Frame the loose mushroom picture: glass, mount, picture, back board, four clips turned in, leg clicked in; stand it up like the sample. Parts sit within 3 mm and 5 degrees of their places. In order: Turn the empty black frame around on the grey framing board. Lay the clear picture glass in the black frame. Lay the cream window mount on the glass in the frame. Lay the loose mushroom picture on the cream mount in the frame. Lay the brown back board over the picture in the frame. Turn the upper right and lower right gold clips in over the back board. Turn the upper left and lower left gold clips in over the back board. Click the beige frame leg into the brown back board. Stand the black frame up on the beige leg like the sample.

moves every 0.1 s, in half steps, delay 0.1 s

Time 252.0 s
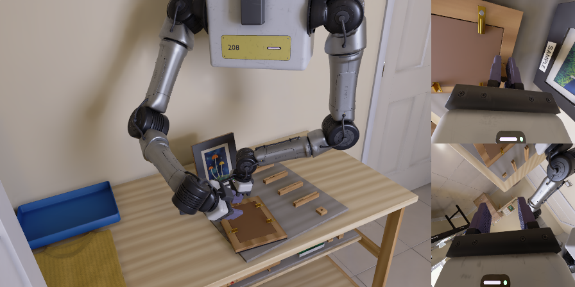C529 R504657440557563553474453584052e441613487 L506704505475597504469488594011e595632499

L505502509478500512500
L504508506486500507500
L501514503
L499518502
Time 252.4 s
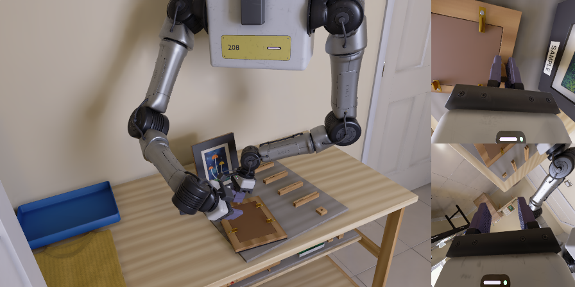C529 R504657440557563553474453584052e441613487 L507705507467594490470500595011e598631504

L499520502
L499522502
L501520503
L501514503
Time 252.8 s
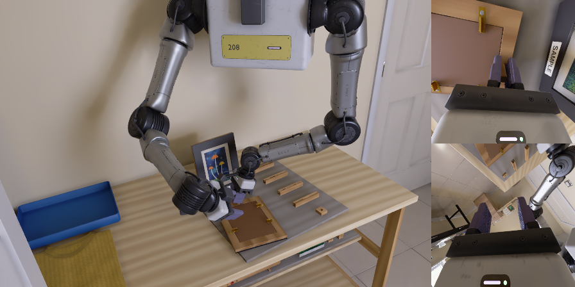C529 R504657440557563553474453584052e441612487 L507706507467594490470500595011e597631504

L501506503
L501498503
L501492503
L499490502
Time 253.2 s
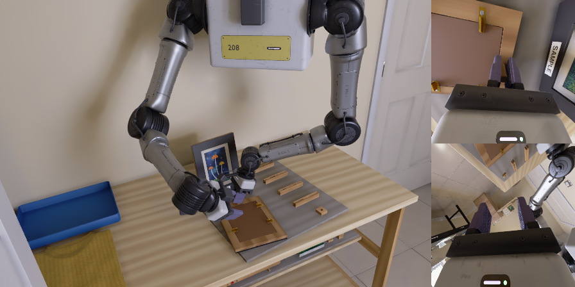C529 R504657440557563553474453584052e441613487 L507706507467594490470500595011e598632504

hold
hold
hold
R500498500 L500496500486500496500
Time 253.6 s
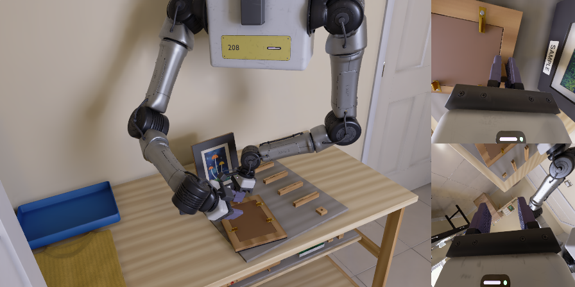C529 R504657440557563553474453584052e441613487 L507704507467594490470499595011e598631504

R500496500 L501494498475500492500
L502492494472500490500e487500516
L504494484470500489500
L508496475470500489500
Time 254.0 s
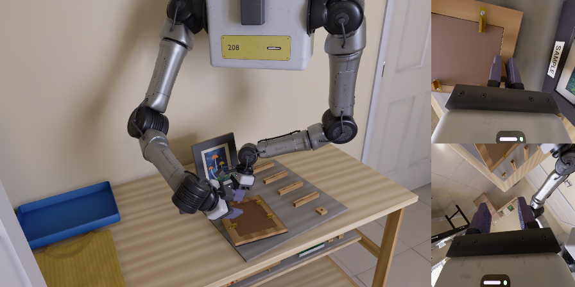C529 R504657440557563553474453584052e441613487 L507704506472593476470515594011e596631507

L511496474469500491500
R502500501 L513496469469500491500
L515496463470500489500
L517494459470500489500
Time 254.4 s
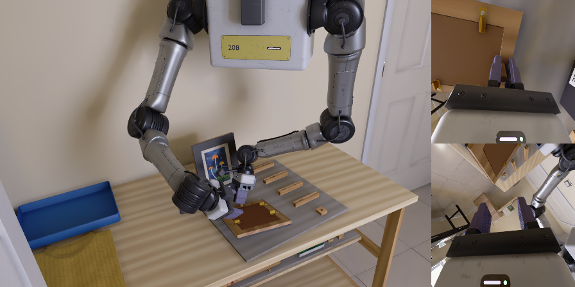C529 R504656440557563553474453584052e441613487 L510703500477587456472537589011e595631508

L518496458470500489500
L518498458472500490500
L516498457472500490500
L516498457470500489500
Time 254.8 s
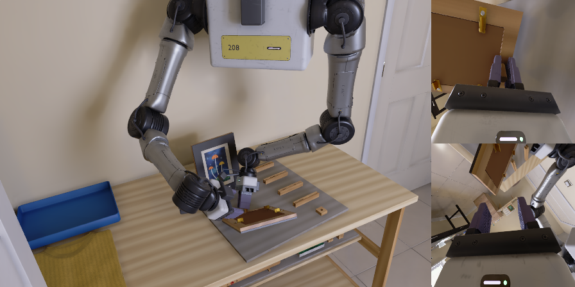C529 R504656440557563553474453584052e441613487 L513703491483578440475556579011e594632507

L516500461469500491500
L515502465469500491500
L513502469470500489500
L508502475470500489500
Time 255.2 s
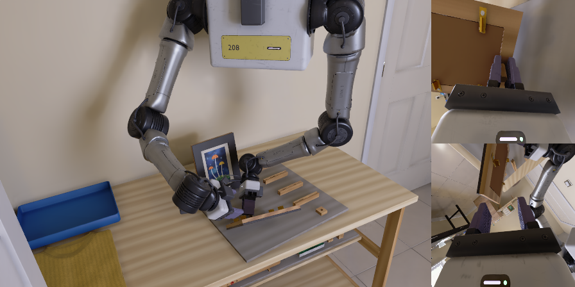C529 R504656440557563553474453584052e441613487 L517703482487564424479573565011e592632504

L508504482472500490500
L505506489472500490500
L503506493472500490500
L501502498481500494500
